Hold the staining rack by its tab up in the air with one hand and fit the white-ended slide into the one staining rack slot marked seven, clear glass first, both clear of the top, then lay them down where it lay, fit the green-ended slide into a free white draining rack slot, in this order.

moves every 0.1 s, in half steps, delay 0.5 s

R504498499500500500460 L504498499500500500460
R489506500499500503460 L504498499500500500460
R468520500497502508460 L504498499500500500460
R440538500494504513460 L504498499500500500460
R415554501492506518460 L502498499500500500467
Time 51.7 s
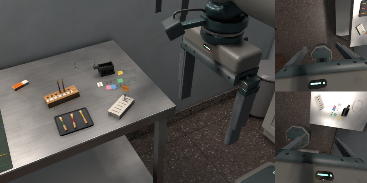C539 R520604465500600500452500588128e559573531 L529599347500600500452500588128e592547291

R396564502492508523477
R383572502490510525500
R377576505489510528500
R373576504487510528500
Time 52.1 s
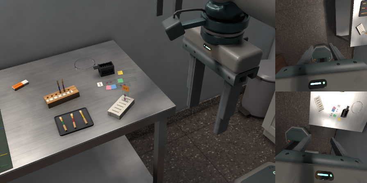C539 R518605465498600499453500588071e560574531 L529599347500600500452500588056e592547291

R371576505488510530500
R371576505488510530500
R373576504490510530500
R373578504490508530500
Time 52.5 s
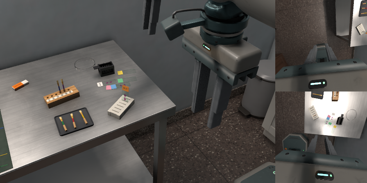C539 R502616465488599495457500590033e560575531 L529599347500600500452500588037e592547291

R383586502489508528500
R396598502489508528500
R422610502490508523500
R451618502493506520500 L504498500
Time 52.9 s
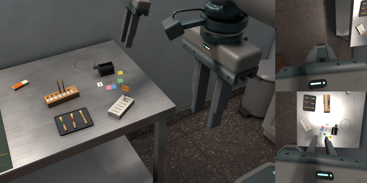C539 R481628466474596490462500592033e560578531 L529599347500600500452500588037e592547291

R477610500495504515500
R491594499496502512500
R499566498e497510497
hold
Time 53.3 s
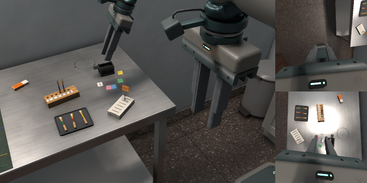C539 R463643467461591486466500594033e557581529 L529599347500600500452500588037e592547291

hold
R502502499 L504498499
hold
hold
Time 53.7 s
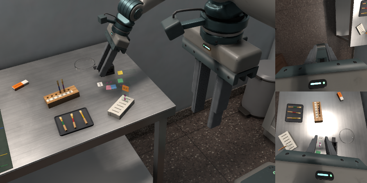C539 R458660467454587484468500595033e557585528 L529599347500600500452500588037e592547291

hold
hold
hold
R504494499 L506496498
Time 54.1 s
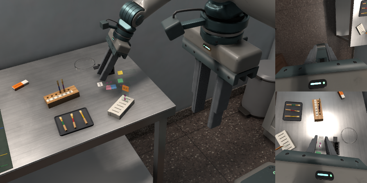C539 R458663467453587484468500595033e557585528 L529599347500600500452500588037e592547291

hold
R504494499
R504494499 L506498498
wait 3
R502512499500502500500
R500528500
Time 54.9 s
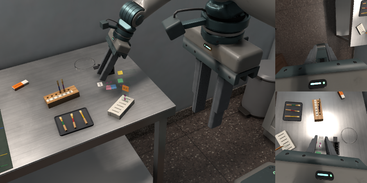C539 R458663467453587484468500595033e557585528 L529599347500600500452500588037e592547291

R500538500
R500536500
R503530501
R502522499
R502514499
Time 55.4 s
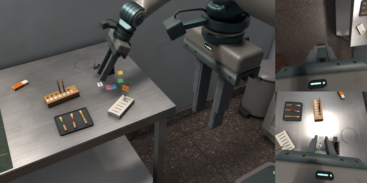C539 R458663467453587484469500595033e557585528 L529599346500600500452500588037e592547291

hold
hold
hold
hold
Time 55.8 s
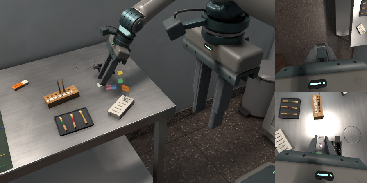C539 R458669467453587484469500595033e556587527 L529599346500600500452500588037e592547291

R504500499500500500497
hold
R504500499500500500497
hold
R502500499500500500497
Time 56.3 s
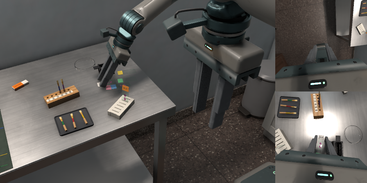C539 R458671467452587484469500595033e555588527 L530599346500600500452500588037e592547291

hold
hold
hold
R504484499 L500498504506500504500
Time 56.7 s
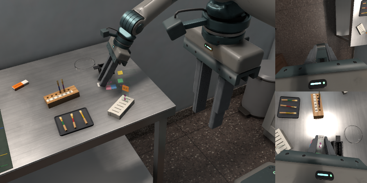C539 R458671467452586484469500595027e555588527 L529599346500600500452500588037e592547291

R504466499 L495498510514502508500
R502436499 L490500519521502511500
R504410499 L486500525529504514500
R504384499 L484500532535504519500
R505368496499500496500 L481500535540506521500
R514362480491496493500 L478498538543506522500
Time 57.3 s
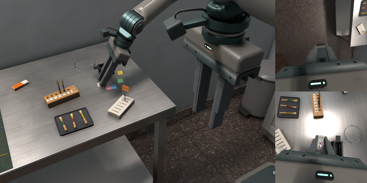C539 R458671467452587484469500595026e555588527 L529599347500600500452500588037e592547291

R523368461484492487500 L478498537545506523500
R534386444473488480500 L478498537545506523500
R542406430467484476500 L477496535545506523500
R547426422464482473500 L478494537544506524500
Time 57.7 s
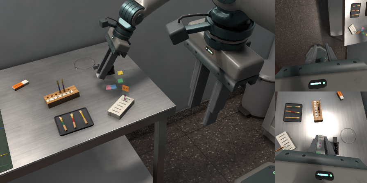C539 R458659467452586485469500595026e557585529 L527599350493599514454485588037e594551286

R549438417461482472500 L478494537543506522500
R549444417461482472500 L480494536543504522500
R550444419461482472500e481500484 L479494534545504521500
R550444419461482472500e478498481 L481492533545506523500
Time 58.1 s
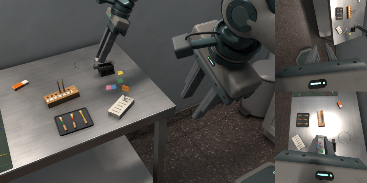C539 R460639462458588477466508594026e557581529 L523600356483592536460460583037e597561278

R551444420461482472500 L481492533545506523500
R551444420461482472500 L481490533545506523500
R551442420461482472500 L481490533545506523500
R551442420461482472500 L483490532545504523500
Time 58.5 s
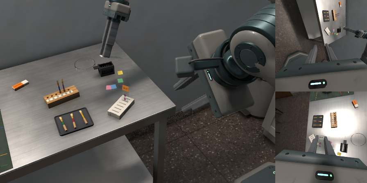C539 R467629450473586457461532586026e555581527 L519599362474578557469438572037e599573273

R551442420461482472500 L482490531544504524500
R551442422461482472500 L484490530544504524500
R550440423461482472500 L483488528545506521500
R550440425461482472500 L483490528545506521500
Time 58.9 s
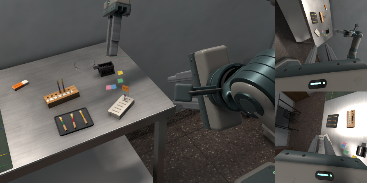C539 R475621438491578438460554574026e552581525 L516598367468559574479419555037e602588270

R548438426459482473500 L483488528545506521500
R548438426459482473500 L483488532545504523500
R549438427461482472500 L479486540543504522500
R548440430461482472500 L475486557538502520500
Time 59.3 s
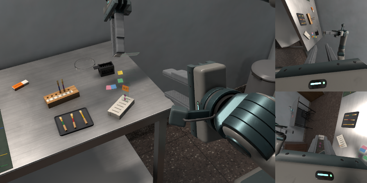C539 R482612425508563423463574557026e549583521 L513597373465536587491407535037e604605273

R545442433464484473500 L470484572530502516500
R540448442468486478500 L472486577
R533456453474488482500e481540467 L477486569511500506500e470506565
R523470470482492488500e488534475 L486490548505500502500
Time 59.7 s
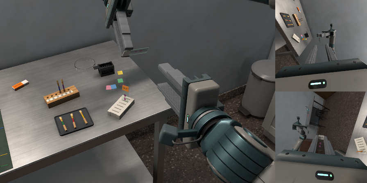C539 R489603414524543413471589536026e545586517 L509595377466510593503401512037e604622282

Re490526480
R508492493
hold
hold
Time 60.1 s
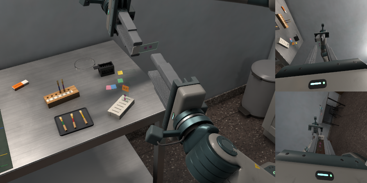C539 R496594403537522410482597516026e541591512 L505594387467491594512401494037e601632296

hold
hold
hold
hold
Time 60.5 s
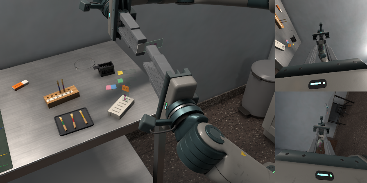C539 R498591399541513410487599508026e540595509 L503593393467488594513401492037e599632301

R504500499
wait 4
L514496514
L525494531
L535494546
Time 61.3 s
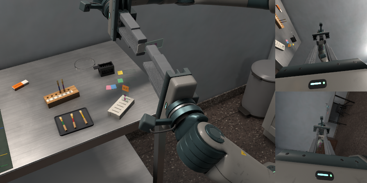C539 R498591399541513410487599508026e540595509 L503593393467488594513401492037e599632301

R504496500 L535494553500498500500
L525494548
L513494540
L506494526
hold
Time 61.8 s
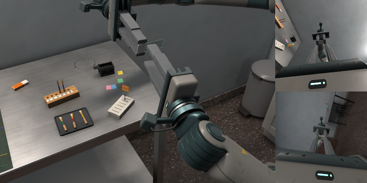C539 R498591399541513410487599508026e540595509 L504593395467488594513401492037e599632301

hold
hold
hold
L504498500500500500497
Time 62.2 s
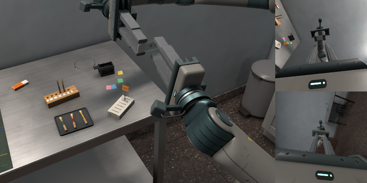C539 R498591399541513410487599508026e540595509 L508592403466488593513401492037e599633302

hold
L502498499500500500497
hold
R504498499 L504498499501500502497
hold
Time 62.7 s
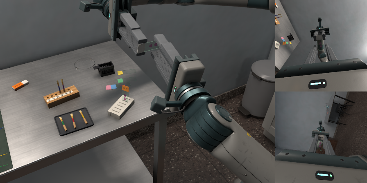C539 R498591399541513410487599508026e540595509 L508592404466488593513401492037e599633303

L504498499500500500497
L504496499500500500500
L504496499500500500497
hold
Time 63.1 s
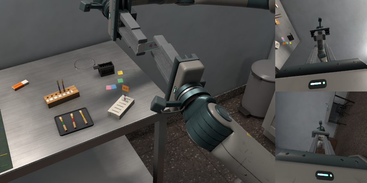C539 R498591399541513410487599508026e540595509 L508592404466488593513401492032e599633303

hold
hold
R504498499500500500511
hold
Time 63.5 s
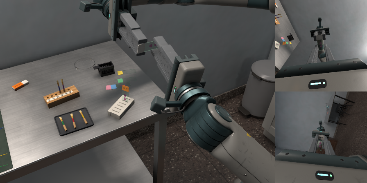C539 R498591399541513410487599508026e540595509 L508592404467488593513401492026e599633303

hold
hold
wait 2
R504498500501506502500
R508498503499518503500e525506531
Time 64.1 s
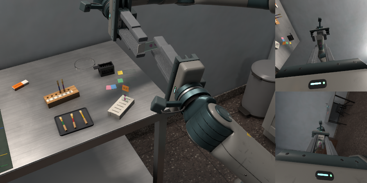C539 R498591399541512410487599508037e540595509 L508592404467488593513401492025e599633303

R511498506497532503500
R514498508495542504500e566502575
R514498509495546504500e571496578
R514498508495544504500e571490573
R511498506495536504500
hold
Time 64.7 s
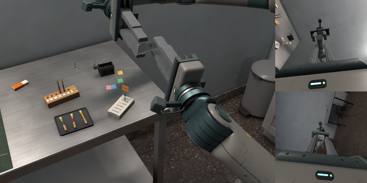C539 R499591399538513408487599508037e541595511 L508592404467488593513401492025e599633303

L502498499
hold
hold
R504496499
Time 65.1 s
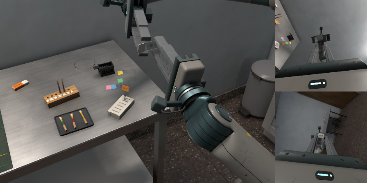C539 R500591401513511401487599509037e552594523 L508592405467488594513401492025e599633303

hold
R504496499500500500497
hold
hold
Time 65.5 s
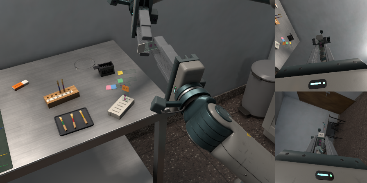C539 R501591401507510401486599509037e557592528 L508592404467488593513401492025e599633303

R504498499500500500497
hold
R504498499500500500497
hold
R502498499500500500497
